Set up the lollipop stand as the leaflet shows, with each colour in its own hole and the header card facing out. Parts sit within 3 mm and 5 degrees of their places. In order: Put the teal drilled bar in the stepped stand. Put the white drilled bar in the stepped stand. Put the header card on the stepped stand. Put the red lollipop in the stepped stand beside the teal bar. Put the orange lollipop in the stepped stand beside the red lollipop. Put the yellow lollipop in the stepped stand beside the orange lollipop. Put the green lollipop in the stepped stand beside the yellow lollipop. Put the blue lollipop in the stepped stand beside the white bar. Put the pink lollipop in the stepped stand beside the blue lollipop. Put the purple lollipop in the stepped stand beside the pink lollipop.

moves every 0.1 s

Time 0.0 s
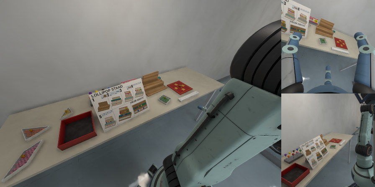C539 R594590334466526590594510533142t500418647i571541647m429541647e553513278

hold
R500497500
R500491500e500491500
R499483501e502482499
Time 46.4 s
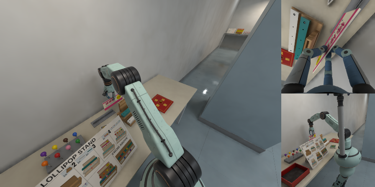C539 R442639403504600500424503564000t500490647i506504646m495504647e488553335

R537475519500498499500
R537475518500498498500
R537475519501498498500
R535477517
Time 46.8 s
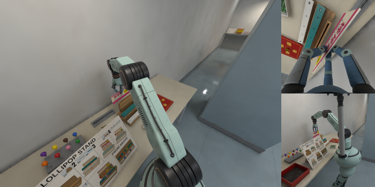C539 R459628412505600501422504562000t500490647i506504646m495504647e496549336

R531481515500499499500
R521494511
R511507506
R504508502
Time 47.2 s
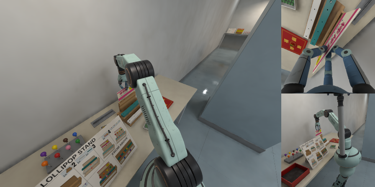C539 R469625416506600501421504561000t500490647i506504646m495504647e500548338

hold
R501500500
hold
R500500500501500500500
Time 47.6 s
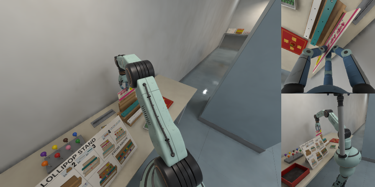C539 R469626417506600501421504561000t500490647i506504646m495504647e501548338

R500502500502499500500
R501504499502499500500
R502505499502500500500
R502505499502500500500
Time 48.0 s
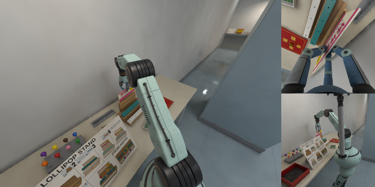C539 R470627416506600504421503561000t500490647i506504646m495504647e501547337

R501504499
R500503499
R498503500
R498503499
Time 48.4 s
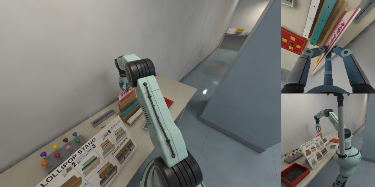C539 R470629416506600505421502561000t500490647i506504646m495504647e501546336

R498503498
R499503498
R500504499499500501500
R501505500
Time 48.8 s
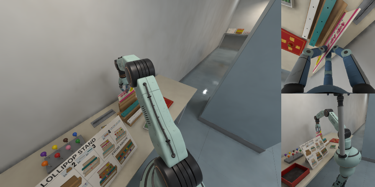C539 R469630416506600505421502561000t500490647i506504646m495504647e501546336

R501505501499500501500
R501505501499500501500
R501505502499500501500
R501506502498500501500
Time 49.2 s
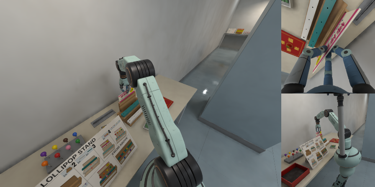C539 R470633416504600503421502561000t500490647i506504646m495504647e501548338

R501506501498500501500
R501505501499500501500
R501503501
R500502500
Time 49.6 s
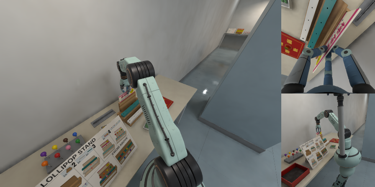C539 R470635416503600501421502561000t500490647i506504646m495504647e501549339

R500502500
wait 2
Rt500508497i491495495m510494494
R500500500t500501500i499499500m501499500
Rt500498500i502501500m498501500
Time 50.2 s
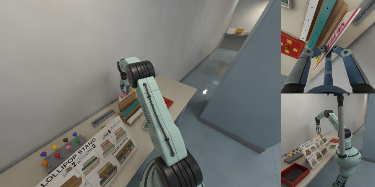C539 R470635416503600501421502561002t500489647i507505647m494505648e501549339

Rt500496499i503502499m497502499
Rt500491499i507504499m490505499
Rt500483499i514508500m484508500
Rt500488500i513507501m486507500
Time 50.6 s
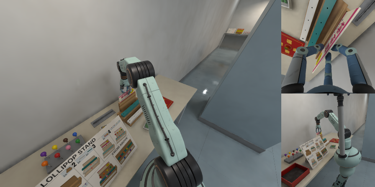C539 R470635416503600501421502561020t500479646i514509646m486509647e501549339

Rt500494500
hold
Rt500501500
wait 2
R500494500
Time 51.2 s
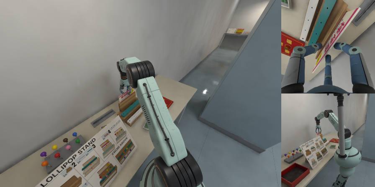C539 R470635416503600501421502561037t500474646i523513647m477513647e501549339

R499482500
R494475494501497500500
R484478480502490501500
R475485468503484501500
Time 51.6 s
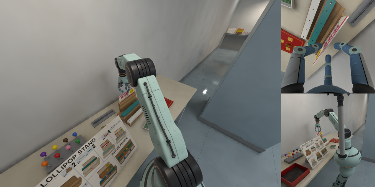C539 R467627413502600503417500555037t500474646i523513647m477513647e501544334

R470489461504480501500
R470493460504480501500
R470494461504480501500
R470498462504480501500
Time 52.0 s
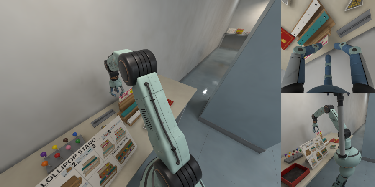C539 R453623396499600510404496527037t500474646i523513647m477513647e499533320

R472504464504481501500
R477508471503483500500
R484509479502488500500
R491508488501493501500
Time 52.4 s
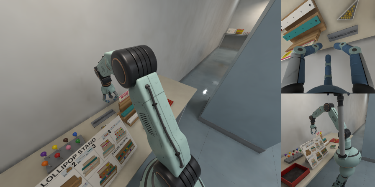C539 R444625384496599514400495504037t500474646i523513647m477513647e497529313

R496504495
hold
hold
R501503500
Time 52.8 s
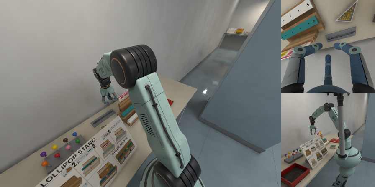C539 R442627381494599514400494500037t500474646i523513647m477513647e497529312

R502510499500500499500e500510500
R502519498e501521499
R502526497e501530498
R501522499500500501500e501530498
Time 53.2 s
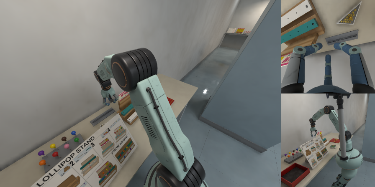C539 R443629380495599514400495500037t500474646i523513647m477513647e497530312

R499521502e501528499
R497520503e501525498
R498516502e501522498
R499516500e501521498
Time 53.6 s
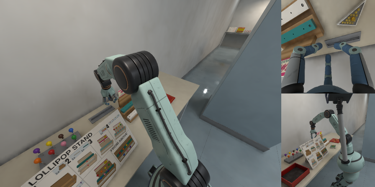C539 R444628380495599514400495500037t500474646i523513647m477513647e498532310

R499514501501500501500e502520497
R499509501e503517497
R500502501
hold
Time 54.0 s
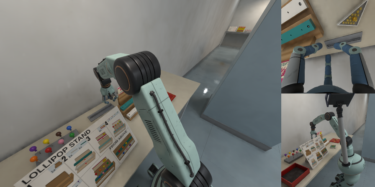C539 R443625381494599515400494500037t500474646i523513647m477513647e499533309

hold
hold
hold
R493501490501495500500
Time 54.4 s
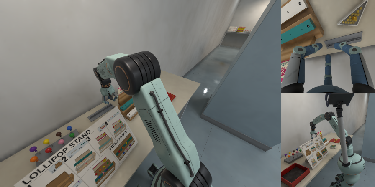C539 R443625381494599514400494500037t500474646i523513647m477513647e499532309

R484502479502489501500
R477502470503485501500
R473502464504481501500
R470502461505479502500
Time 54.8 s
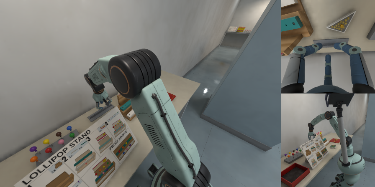C539 R432626366488598518404494473037t500474646i523513647m477513647e498529303

R469502460505479502500
R471502461504480502500
R470503461504479502500
R470503461504479502500
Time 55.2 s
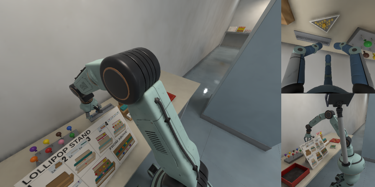C539 R419627349480596520417494444037t500474646i523513647m477513647e497527296

R469503460504479502500
R470502461504479502500
R470502461504479502500
R470502461504480502500
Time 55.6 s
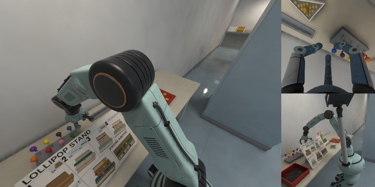C539 R405628331471594519439497421037t500474646i523513647m477513647e494527291

R470503461504480502500
R470503462504479502500
R470503462504479502500
R469502461504479502500
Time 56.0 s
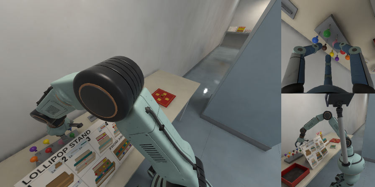C539 R393629317465592515463501407037t500474646i523513647m477513647e489529287

R470503462504479502500
R471505465504480502500
R473507470504482502500
R479512481502489501500
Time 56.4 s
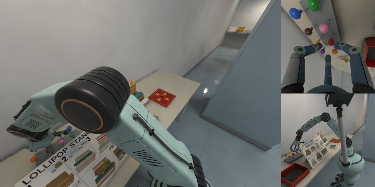C539 R379632300459591510494508400037t500474646i523513647m477513647e482533283

R487516493
R494511499
R498503500500500501500
hold
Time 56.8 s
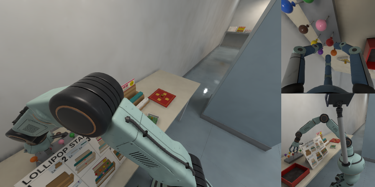C539 R377635299458590509495508400037t500474646i523513647m477513647e478536283

hold
R500511500
R500521500499500501500
R497521501
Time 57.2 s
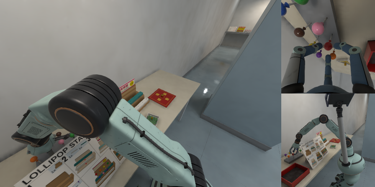C539 R376641299457590508495507400037t500474646i523513647m477513647e476537283

R495516502
R496509501
hold
hold
Rt500504500i496497500m504497500
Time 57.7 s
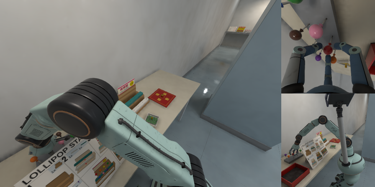C539 R375644299457590508495507400037t500474646i523513647m477513647e474540284

hold
Rt500504500i495497500m504497500
Rt500504500i495497500m504498500
Rt500504500i495498500m504498500
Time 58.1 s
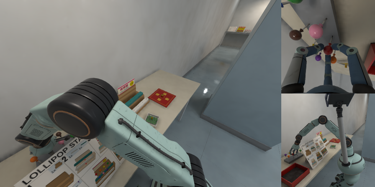C539 R375644299457590508495507400026t500479646i518510647m482510647e474540284

Rt500504500i495497500m505498500
Rt500501499i497498498m503498498
R500501500t500505497i492495495m508495495
Rt500510496i487493493m513493493
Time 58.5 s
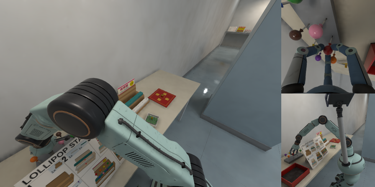C539 R375644299457590508495507400022t500480646i515508646m483509646e474540284

Rt500511495i486493492m514493493
Ri487493493
R500498500
R500495500t500509496i487492493
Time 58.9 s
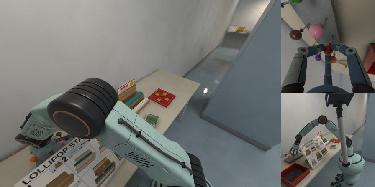C539 R375644299457590508495507400021t500481646i515509646m484509646e474540284

R500485500
R500473500
R502460501500502500500
R504451503500504500500
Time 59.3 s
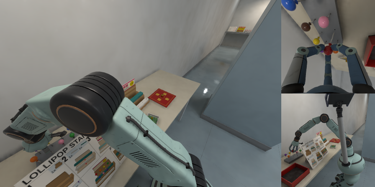C539 R376630300457590509493507400021t500481646i515509646m484509646e478536283

R507449507500506500500
R512453511500508500500
R522464520499510500500
R531478528499510500500
